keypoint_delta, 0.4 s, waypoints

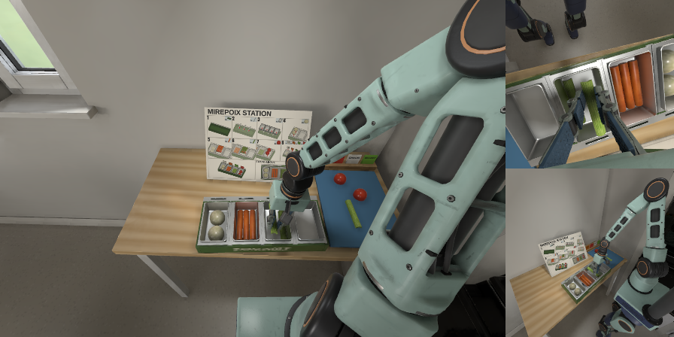R 73 625 331, -16 99 -1, -99 -16 -1, 20. Base. Camera 1579, 0 74 67, 100 0 0

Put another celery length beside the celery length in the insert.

R500534497496498500505500500
